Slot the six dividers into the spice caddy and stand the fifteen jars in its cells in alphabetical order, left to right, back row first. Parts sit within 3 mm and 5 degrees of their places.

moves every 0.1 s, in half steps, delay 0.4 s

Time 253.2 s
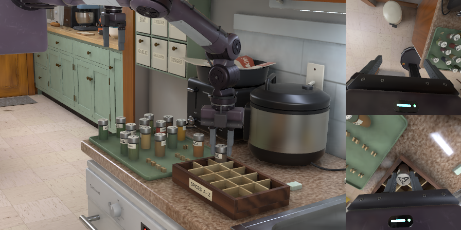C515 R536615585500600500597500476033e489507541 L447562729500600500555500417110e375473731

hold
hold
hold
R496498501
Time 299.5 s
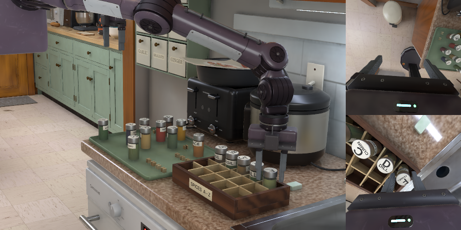C515 R562616542500600500597500476042e492516549 L447562729500600500555500417110e375474731

R491496501
R490496505
hold
R492496504
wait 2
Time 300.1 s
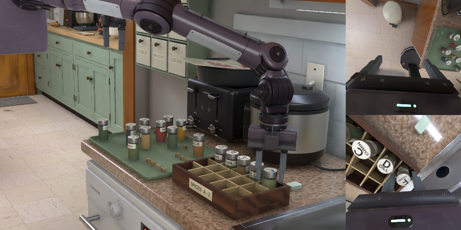C515 R562616542500600500597500476042e491516548 L447562729500600500555500417110e375474731

R494474500
R491450501
R483432513
R469426531500500500505
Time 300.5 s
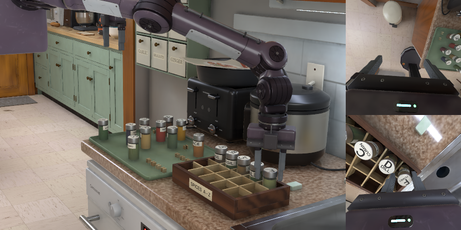C515 R562616543500600500597500476042e491515548 L447562729500600500555500417110e375474731

R452448555
R437478573
R432494582
R431496584502500501500
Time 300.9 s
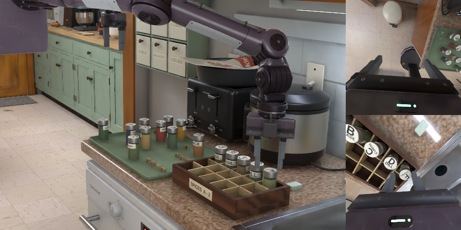C515 R560607544500600500597500476042e490509542 L447562729500600500555500417110e375474731

R431498583e496492492
R432498582
R430498581
R428500580
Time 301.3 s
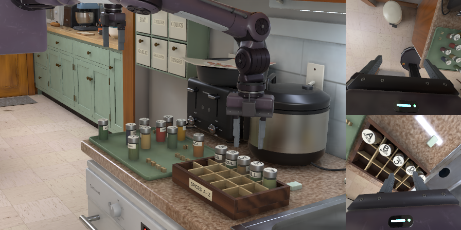C515 R547600561500600499597499476047e483505530 L447562729500600500555500417110e375474731

R431498583
R432498582
R432498582e521498535
R432498582e524496545
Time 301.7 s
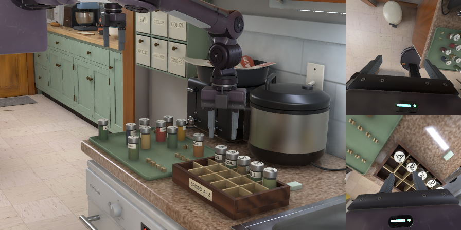C515 R532600579500600500597500476047e484504530 L447562729500600500555500417110e375473731

R432498582e526498550
R432498582
R432498582
R432498582
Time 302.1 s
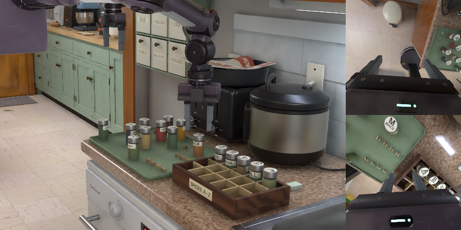C515 R519600595500600500597500476047e486504534 L447562729500600500555500417110e375473731

R433500580
R434500576e517506576
R441502568e512504577
R448508560e508510567
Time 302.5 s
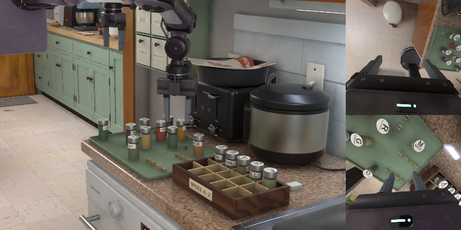C515 R504600614500600500597500476047e491504546 L447562729500600500555500417110e375474731

R453518553e504516565
R459526547
R471534532
R483534517
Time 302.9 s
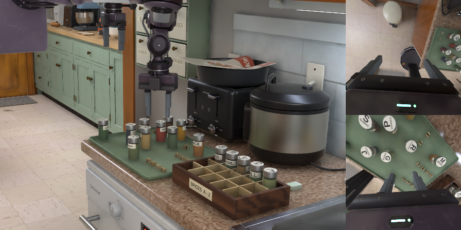C515 R490600631500600499597499476047e495506562 L447562729500600500555500417110e375473731

R492520505
hold
hold
R497498497
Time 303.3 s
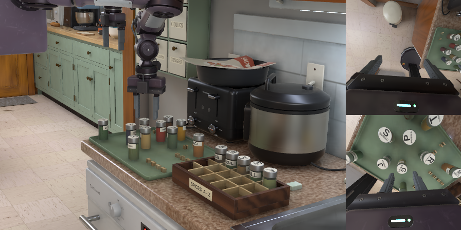C515 R482606641500600499597499476047e495510575 L447562729500600500555500417110e375474731

R498502499
R498520499
R497540497
R497544497
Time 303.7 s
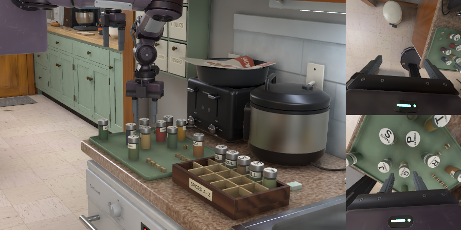C515 R481609642500600499597500476047e495512576 L447562729500600500555500417110e375474731

R499536497
R498518499
R497504497
hold
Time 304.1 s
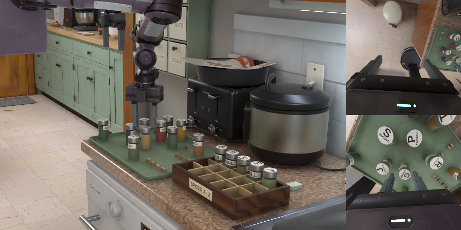C515 R481614642500600499597500476047e495514577 L447562729500600500555500417110e375474731

R499498497500502500475
hold
hold
hold
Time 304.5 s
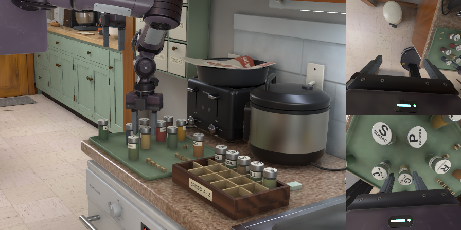C515 R481619642500600500597500477047e494517578 L447562729500600500555500417110e375474731

hold
hold
hold
hold
